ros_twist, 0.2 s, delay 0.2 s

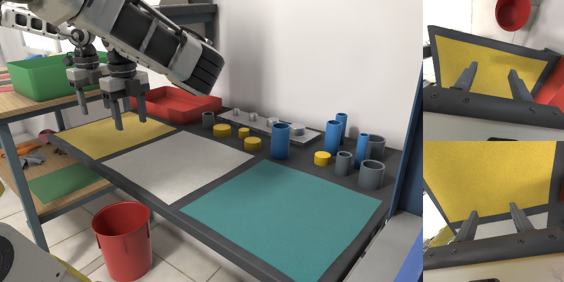R 393 -49 54, 0 0 -100, 95 -32 0, 60. L 454 131 54, 0 0 -100, 95 -32 0, 60. Base. Camera -208 -585 335, 81 41 -41, 43 -90 -4

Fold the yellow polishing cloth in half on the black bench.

right_twist: {linear: {x: -0.003, y: 0.000, z: -0.072}, angular: {x: 0.00, y: 0.00, z: 0.00}}
right_gripper: {position: 0.060}
left_twist: {linear: {x: -0.001, y: -0.001, z: -0.073}, angular: {x: 0.00, y: 0.00, z: 0.00}}
left_gripper: {position: 0.060}
cmd_vel: {linear: {x: 0.000, y: 0.000}, angular: {z: 0.00}}
